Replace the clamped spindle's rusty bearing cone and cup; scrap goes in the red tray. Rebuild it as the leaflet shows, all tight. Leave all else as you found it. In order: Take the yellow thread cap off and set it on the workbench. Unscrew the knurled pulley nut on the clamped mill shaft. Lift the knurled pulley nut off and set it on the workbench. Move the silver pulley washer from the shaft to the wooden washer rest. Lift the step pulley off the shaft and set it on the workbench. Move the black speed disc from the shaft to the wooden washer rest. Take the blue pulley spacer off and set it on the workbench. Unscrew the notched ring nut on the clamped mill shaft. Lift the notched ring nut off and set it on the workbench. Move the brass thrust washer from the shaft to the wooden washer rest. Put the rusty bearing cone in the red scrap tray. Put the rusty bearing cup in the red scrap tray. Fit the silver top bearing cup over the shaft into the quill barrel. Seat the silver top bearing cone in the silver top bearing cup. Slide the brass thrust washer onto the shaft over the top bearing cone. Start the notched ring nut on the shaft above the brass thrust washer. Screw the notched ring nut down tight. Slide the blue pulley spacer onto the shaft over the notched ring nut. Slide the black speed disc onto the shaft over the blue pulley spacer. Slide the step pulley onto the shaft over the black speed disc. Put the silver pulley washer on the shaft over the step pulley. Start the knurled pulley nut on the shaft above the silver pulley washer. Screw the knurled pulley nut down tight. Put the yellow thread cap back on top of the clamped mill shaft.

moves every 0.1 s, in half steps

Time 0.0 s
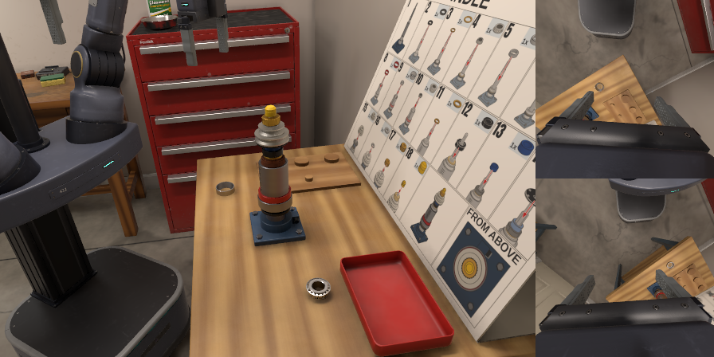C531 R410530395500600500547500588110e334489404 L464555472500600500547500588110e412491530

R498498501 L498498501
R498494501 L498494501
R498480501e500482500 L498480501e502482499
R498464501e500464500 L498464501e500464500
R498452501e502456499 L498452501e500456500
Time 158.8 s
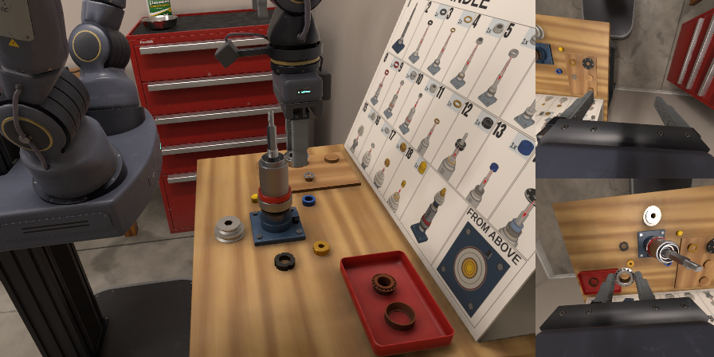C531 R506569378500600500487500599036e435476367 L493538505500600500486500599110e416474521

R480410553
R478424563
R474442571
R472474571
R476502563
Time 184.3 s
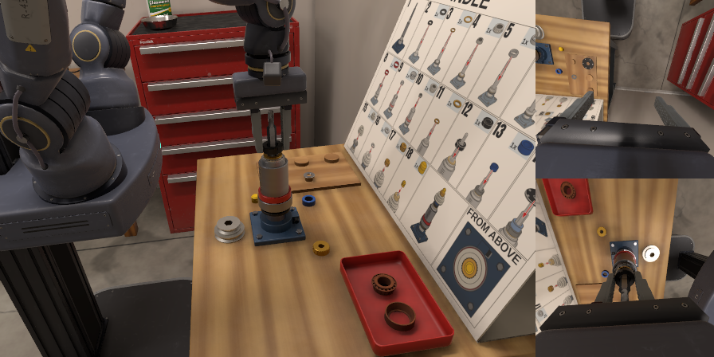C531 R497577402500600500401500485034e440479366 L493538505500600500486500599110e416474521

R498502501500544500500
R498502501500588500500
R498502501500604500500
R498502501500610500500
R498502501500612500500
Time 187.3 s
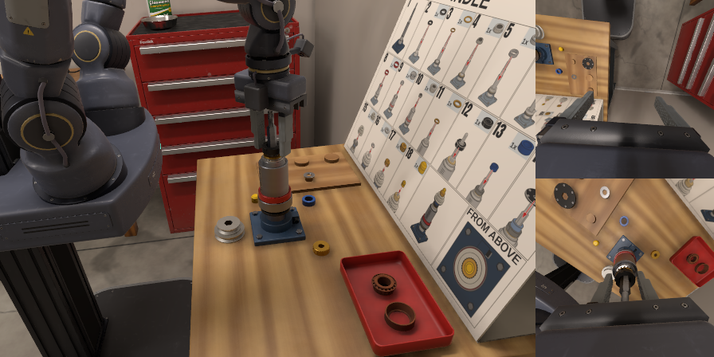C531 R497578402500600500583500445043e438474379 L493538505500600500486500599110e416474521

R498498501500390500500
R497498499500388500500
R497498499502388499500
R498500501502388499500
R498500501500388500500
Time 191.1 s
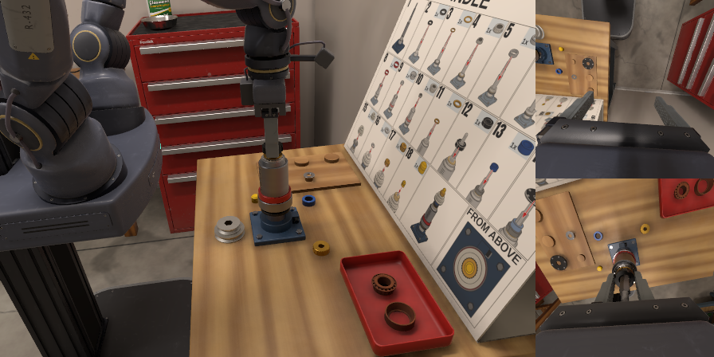C531 R497578402500600500497500400034e442482361 L493538504500600500486500599110e416474521

R498498501502594499500
R498498501500614500500
R498498501500614500500
R498498501500612500500
R498498501500610500500
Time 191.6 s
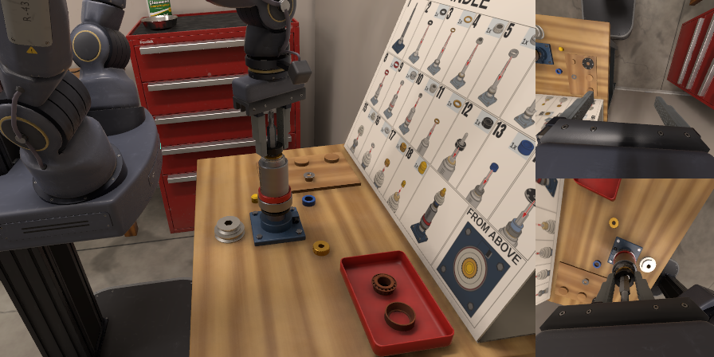C531 R497578402500600500418500443034e441480365 L493538505500600500486500599110e416474521

R498498501499612498500
R498498501500614500500
R498498501500612500500
R498498501499612498500
R498498501500614500500
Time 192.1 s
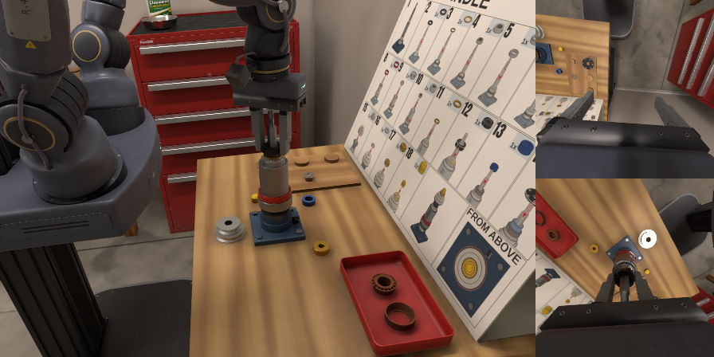C531 R497578402500600500409500541034e440478369 L493538505500600500486500599110e416474521

R498498501500614500500
R498498501499610498500
R498498501500614500500e500498506
R498498501500614500500
R496498501500612500500
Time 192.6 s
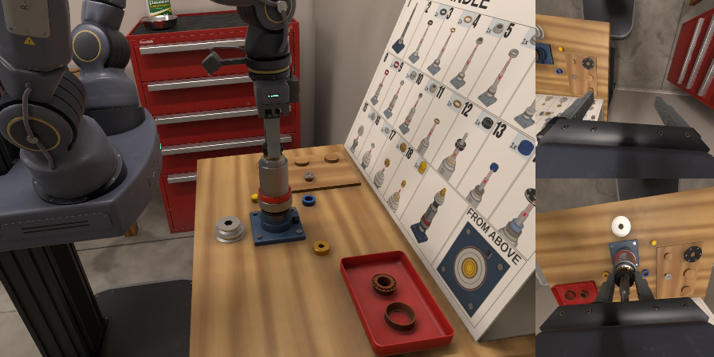C531 R497578402500600500501500600034e439477371 L493538505500600500486500599110e416474521

R496498501500612500500
R496498501500612500500
R496498501500614500500
R496498501500610500500
R496498501500612500500
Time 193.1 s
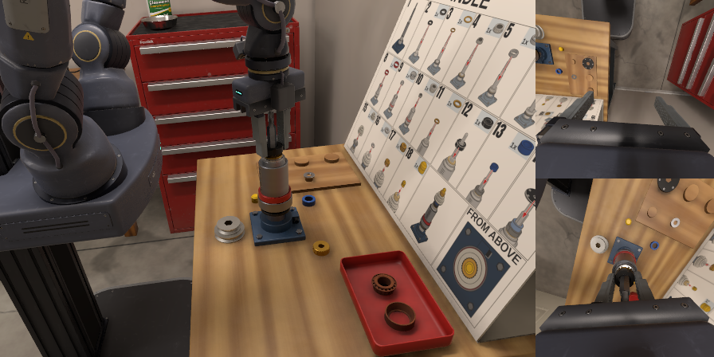C531 R497578402500600500587500550034e438475375 L493538505500600500486500599110e416474521

R496498501500612500500
R498498501500614500500
R498498501500612500500
R498498501500612500500
R498498501500604500510
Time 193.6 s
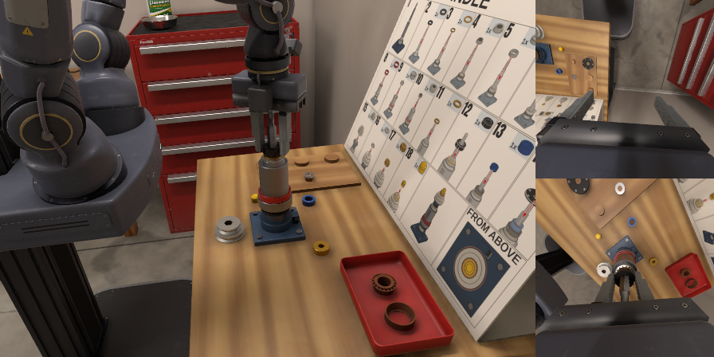C531 R497578402500600500591500459034e438474379 L493538505500600500486500599110e416474521

R498498501500566500509
hold
hold
R498498501500500500500
hold
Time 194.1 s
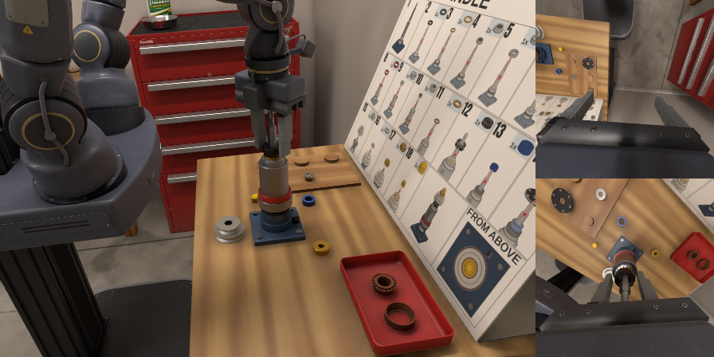C531 R497578402500600500575500434043e437474380 L493538505500600500486500599110e416474521

R498500501500492500500
R498500501500456500500
R497500499500416500500
R497498499500396500500
R497498499500392500500
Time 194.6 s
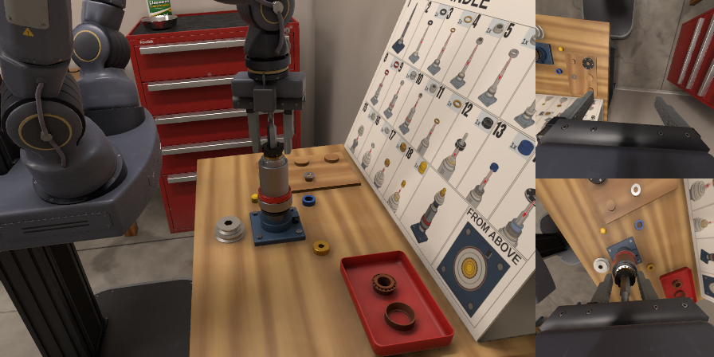C531 R497578402500600500599500490043e438474378 L493538505500600500486500599110e416474521

R498498501500392500500
R498498501500390500500
R497498499500392500500
R497500499500392500500
R498500501500392500500
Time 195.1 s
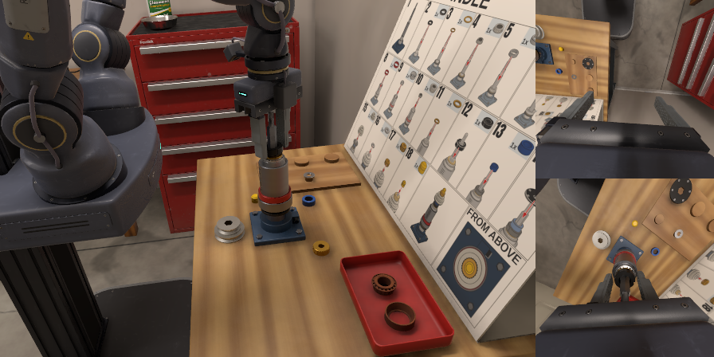C531 R497578402500600500569500572043e438475375 L493538505500600500486500599110e416474521

R498498501500392500500
R499498498500392500500e505508481
R499498498500394500500
R498500501500394500500
R498500501500394500500
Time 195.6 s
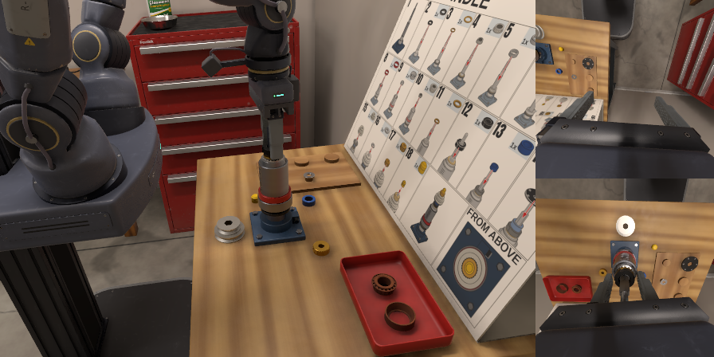C531 R497578402500600500467500594043e439477371 L493538505500600500486500599110e416474521

R498500501500392500500
R498498501500390500500
R497498499500392500500
R497498499500392500500
R498500501500392500500
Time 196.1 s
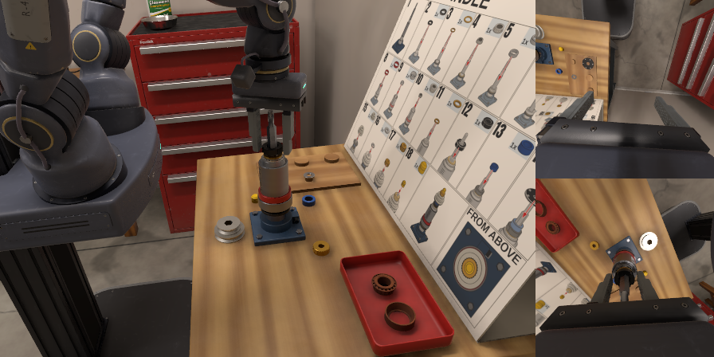C531 R497578402500600500402500522043e440478368 L493538505500600500486500599110e416474521

R498500501500390500500
R498498501500394500500
R497498499499394498500
R497498499500394500500
R497498499500394500500
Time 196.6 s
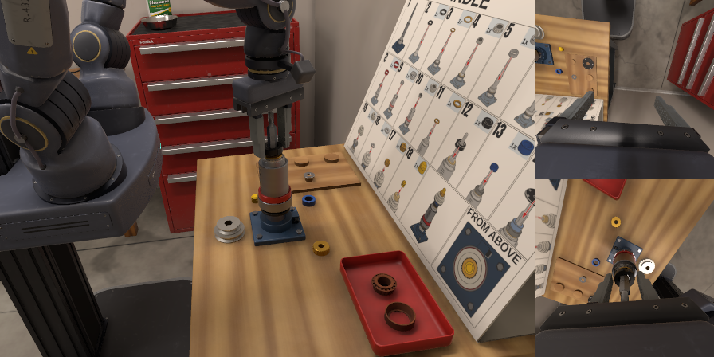C531 R497578402500600500429499429043e441480365 L493538505500600500486500599110e416474521

R500498500500392500500
R498500501500392500500
R498500501500394500500
R497500499500400500500e507514480
R497498499500436500500
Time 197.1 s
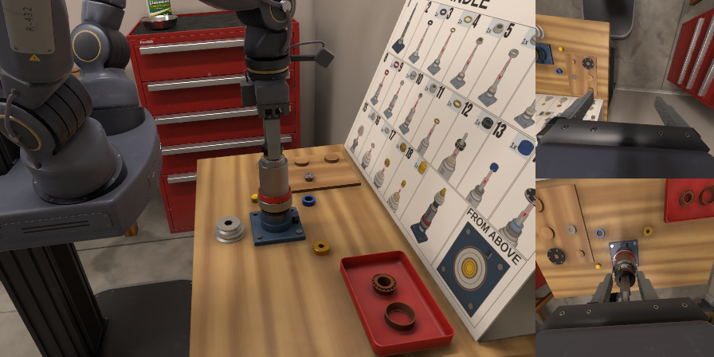C531 R497578402500600499516499401043e442483361 L493538505500600500486500599110e416474521

hold
hold
R498498501500500500460
R498498501502500499460
R498500501502500499460
R498500501500500500462
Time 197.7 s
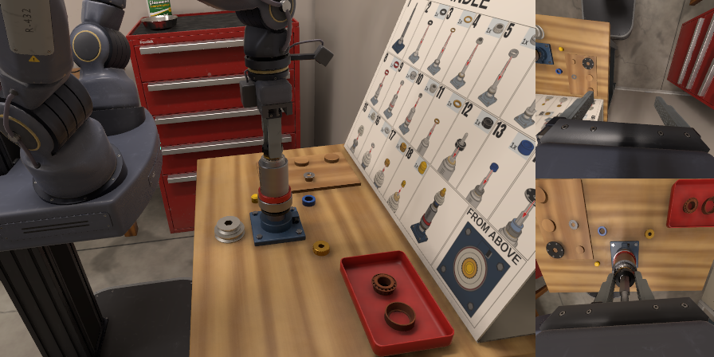C531 R497578402500600500520500402034e442483360 L493538505500600500486500599110e416474521

hold
hold
R498500501
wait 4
R498500501500546500500
R498500501500590500500
R498500501500606500500
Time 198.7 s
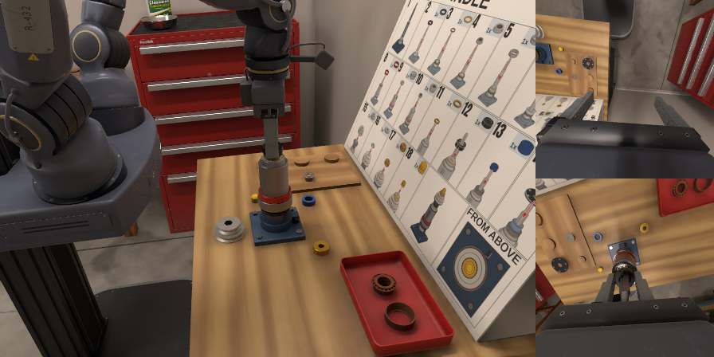C531 R497578402500600500487500401034e442482361 L493538505500600500486500599110e416474521

R498500501500606500500
R498500501500608500500
R498500501500606500500
R498500501500606500500
R498500501500608500500
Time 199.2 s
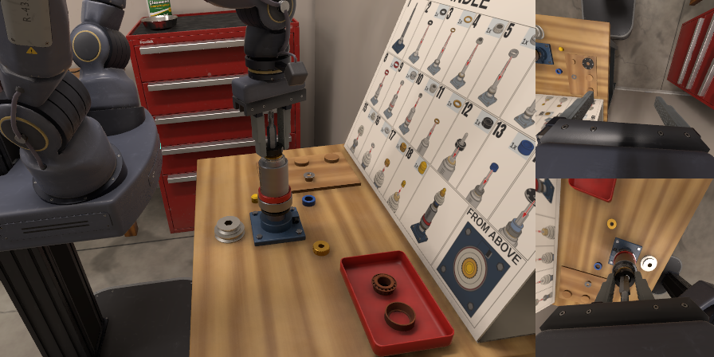C531 R497578402500600500410500457034e441480365 L493538505500600500486500599110e416474521

R498500501500608500500
R498500501500606500500
R498500501500608500500
R498500501500606500500
R498500501500610500500
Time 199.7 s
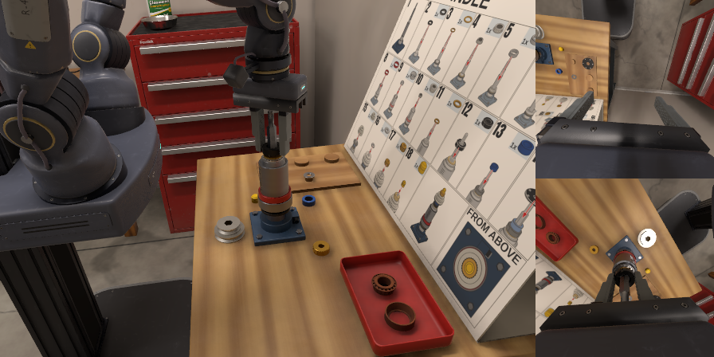C531 R497578402500600500415500553034e440478369 L493538505500600500486500599110e416474521

R498500501500608500500
R498500501500608500500
R498500501500608500500
R498500501500606500500
R498500501500608500500
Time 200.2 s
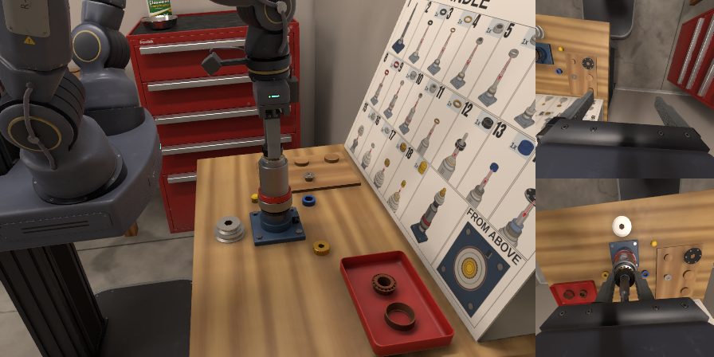C531 R497578402500600500499500600034e439476372 L493538505500600500486500599110e416474521

R498500501500610500500
R498500501500610500500
R498500501500608500500
R498500501500606500500e500498506
R498500501500606500500
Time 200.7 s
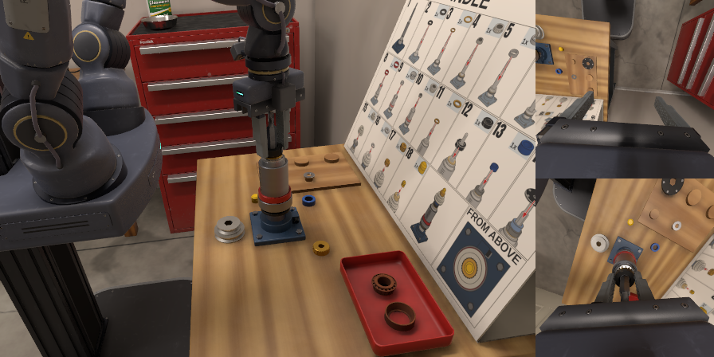C531 R497578402500600500584500555034e438475375 L493538505500600500486500599110e416474521

R498500501500610500500
R498500501500610500500
R498500501500610500500
R498500501500606500500
R498500501500602500510
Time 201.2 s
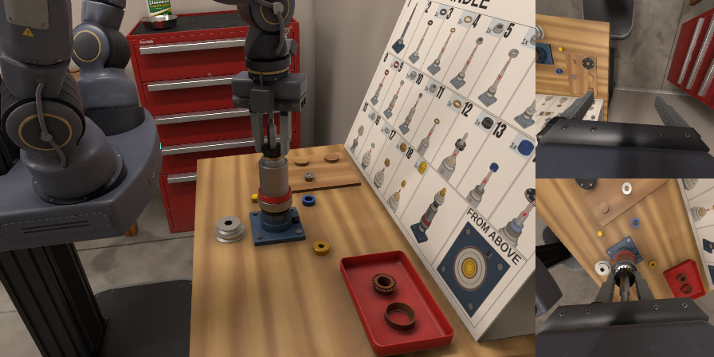C531 R497579402500600500591500458034e438474379 L493538505500600500486500599110e416474521

R498500501500564500509
R498500501500524500500
hold
hold
hold
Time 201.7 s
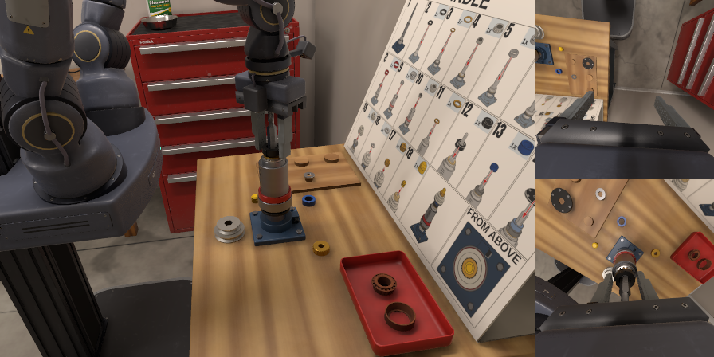C531 R497579402500600500575500434043e438474380 L493538505500600500486500599110e416474521

R498498501500492500500
R498498501500454500500
R497498499500416500500
R497498499500396500500
R497500499500392500500
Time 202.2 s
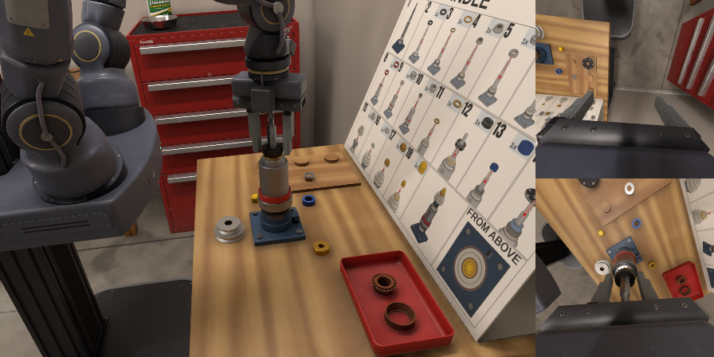C531 R497579402500600500598500481043e438474378 L493538505500600500486500599110e416474521

R498500501500394500500
R497498499500392500500
R499498498500392500500
R499500498500390500500
R498500501500394500500
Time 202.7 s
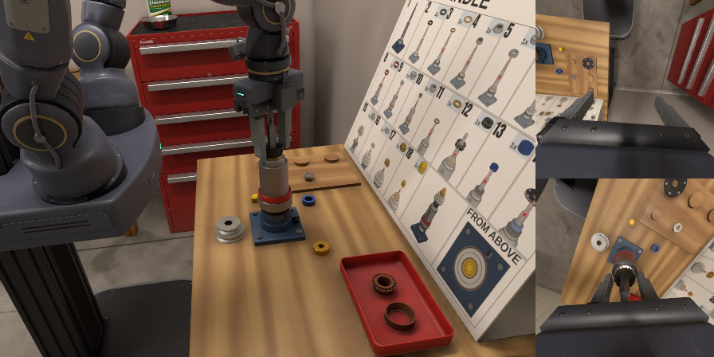C531 R497579402500600500576500565043e439475375 L493538505500600500486500599110e416474521

R496498501500394500500
R498498501500390500500
R497498499500392500500
R497500499500392500500
R497500499500390500500
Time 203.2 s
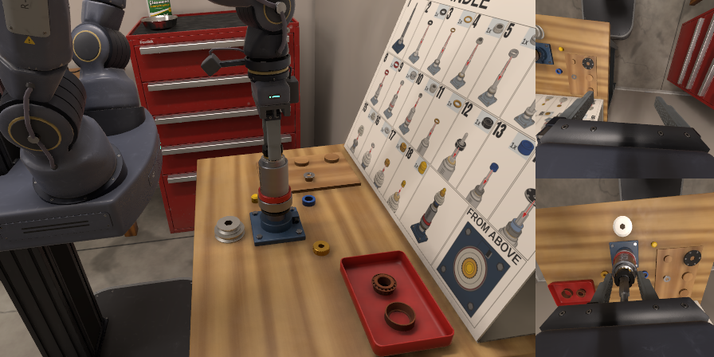C531 R497579402500600500476500597043e439477372 L493538505500600500486500599110e416474521

R498498501500394500500e508508482
R500498500500394500500
R499500498500392500500
R498500501500392500500
R498498501500392500500
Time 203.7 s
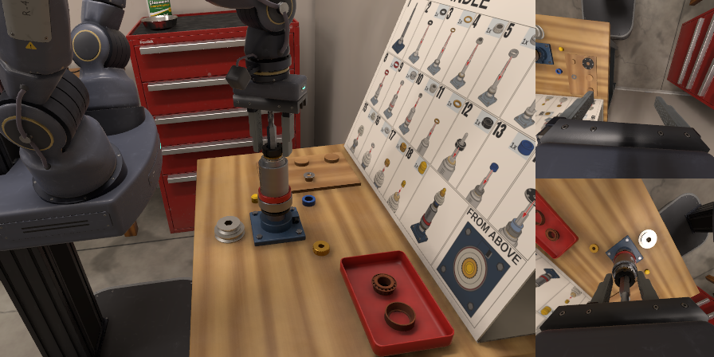C531 R497579402500600500409500541043e441478368 L493538505500600500486500599110e416474521

R498498501500394500500
R498498501500392500500
R498498501500392500500
R497498499500392500500
R497500499500392500500
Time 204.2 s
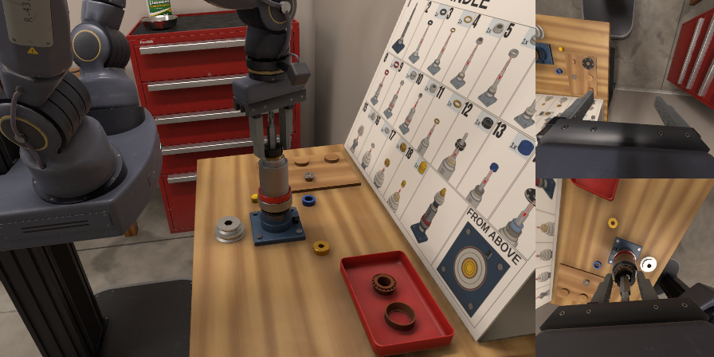C531 R497579402500600500416500445043e441480364 L493538505500600500486500599110e416474521

R498500501502392499500
R498498501502392499500
R498498501500392500500
R498500501500398500500
R498500501500438500500
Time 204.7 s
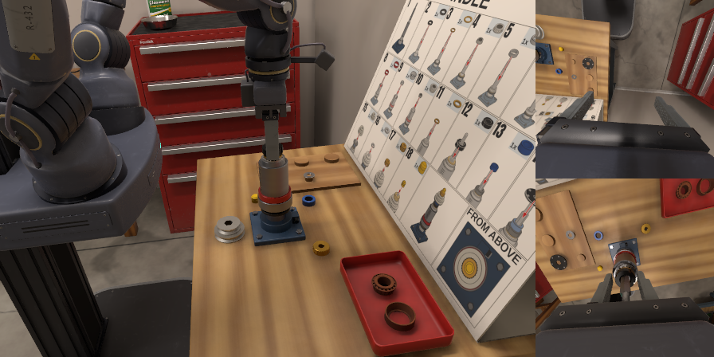C531 R497579402500600500510500400043e443482361 L493538505500600500486500599110e416474521

R497498499499476498500
hold
R498498501500502500460
R498498501500502500460
R498498501500500500460
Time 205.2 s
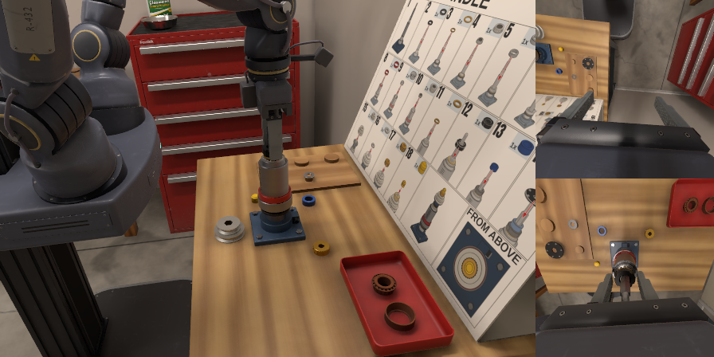C531 R497579402500600500520500402043e442483360 L493538505500600500486500599110e416474521

hold
R498500501500500500462
hold
hold
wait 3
R498500501502546499500
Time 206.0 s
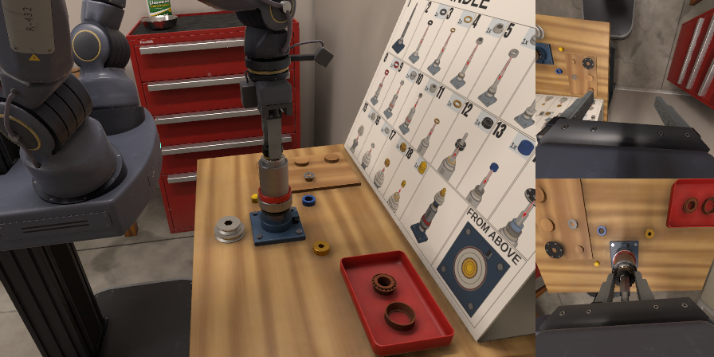C531 R497579402500600499520499402035e442483360 L493538505500600500486500599110e416474521

R498500501502590499500
R498500501500604500500
R498500501500606500500
R498500501500608500500
R498500501500610500500
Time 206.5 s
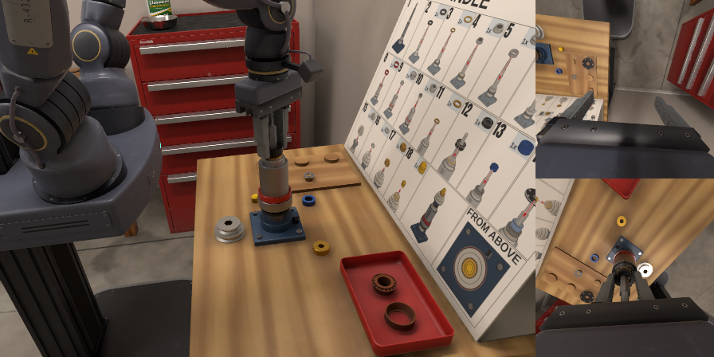C531 R497579402500600500433500425035e441480364 L493538505500600500486500599110e416474521

R498500501500606500500
R498500501500606500500
R498500501499610498500e499498507
R498500501499606498500
R498500501500610500500
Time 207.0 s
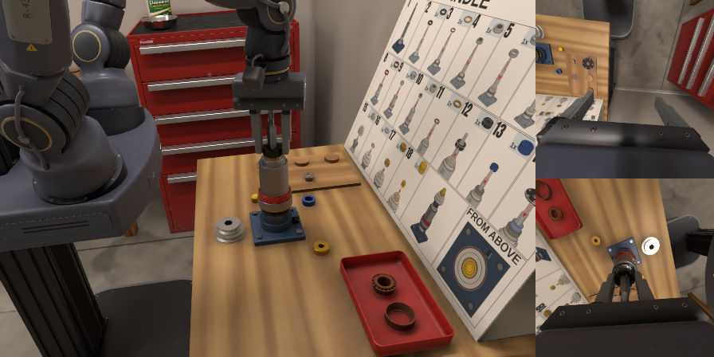C531 R497579402500600500403500526035e441479367 L493538505500600500486500599110e416474521

R498500501500610500500
R498500501499606498500
R498500501499606498500
R498500501499606498500
R498500501499608498500
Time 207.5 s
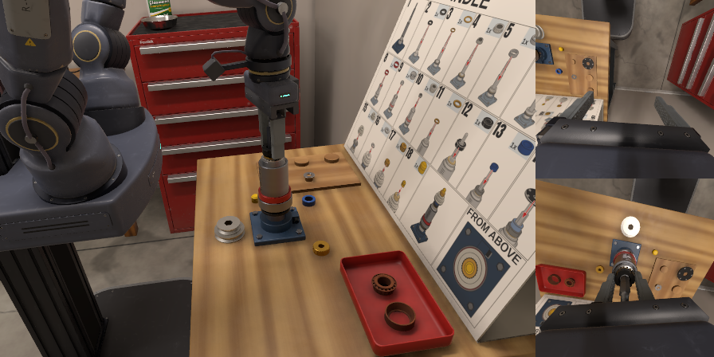C531 R497579402500600500470500596035e440477371 L493538505500600500486500599110e416474521

R498500501499608498500
R498500501500606500500
R498500501500608500500
R498500501500606500500
R498500501500608500500
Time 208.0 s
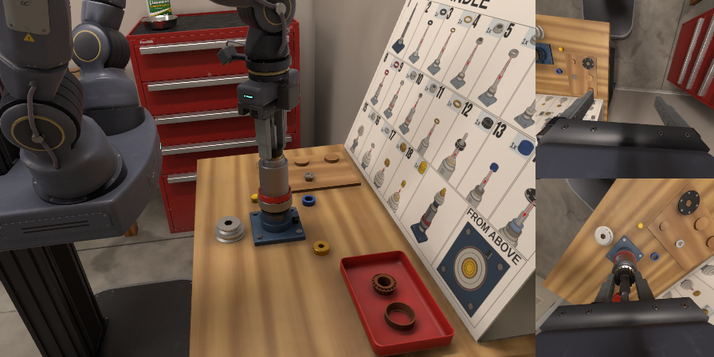C531 R497579402500600500564500577035e439476374 L493538505500600500486500599110e416474521

R498500501500610500500
R498500501500608500500
R498500501500608500500
R498500501500608500500
R498500501500608500500
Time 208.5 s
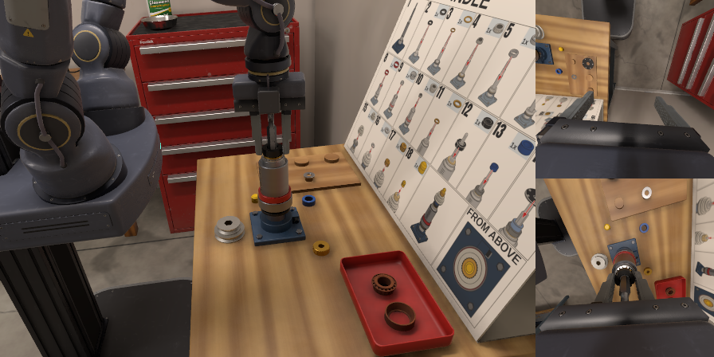C531 R497579402500600500599500486035e438474378 L493538505500600500486500599110e416474521

R498500501500608500500
R498500501500598500510
R498500501500564500508
R498500501500524500500
hold
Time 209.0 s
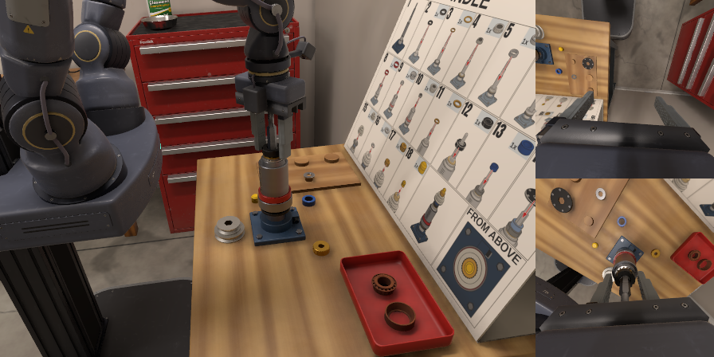C531 R497579402500600500575500434045e438474381 L493538505500600500486500599110e416474521

R498498501500492500500
R498498501500456500500
R497498499500414500500
R497498499500396500500e504506479
R497498499500392500500
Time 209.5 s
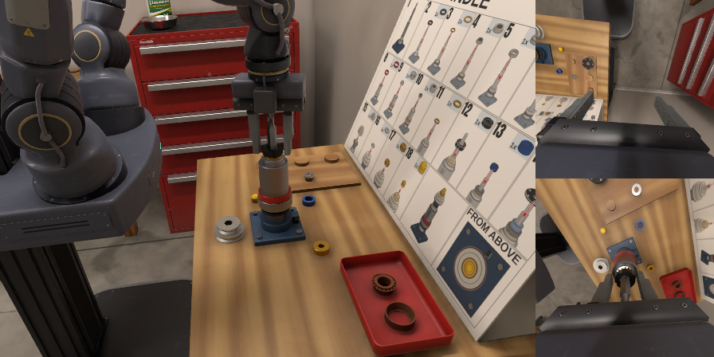C531 R497579402500600500599500490043e438474378 L493538505500600500486500599110e416474521

R497500499500394500500
R498500501500390500500
R498498501500390500500
R500498500500392500500
R498500501500392500500
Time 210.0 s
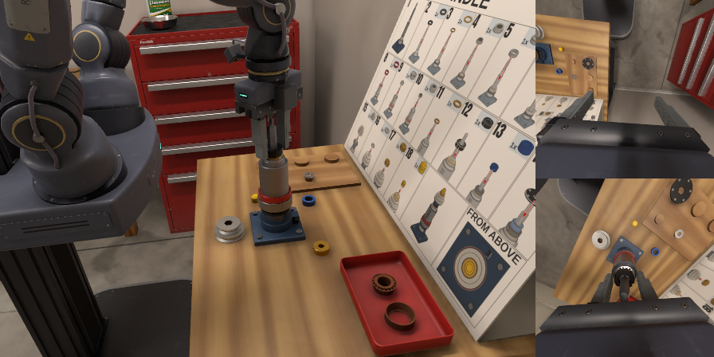C531 R497579402500600500569500572043e439476375 L493538505500600500486500599110e416474521

R497500499500392500500
R497498499500392500500
R498498501500394500500
R498498501500392500500
R498500501500390500500
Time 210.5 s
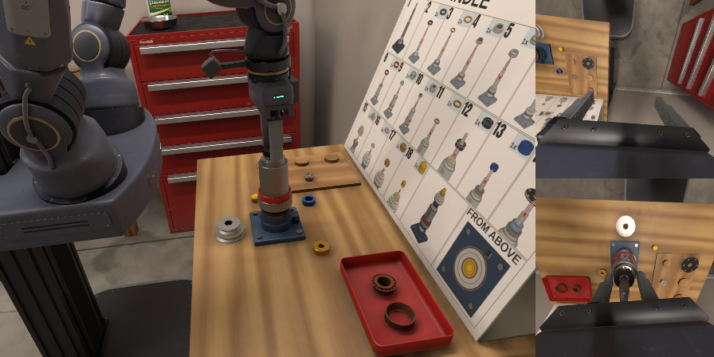C531 R497579402500600500467500594043e440477371 L493538505500600500486500599110e416474521

R498500501500394500500
R497500499500392500500
R497498499500392500500
R498498501500392500500
R498498501500392500500
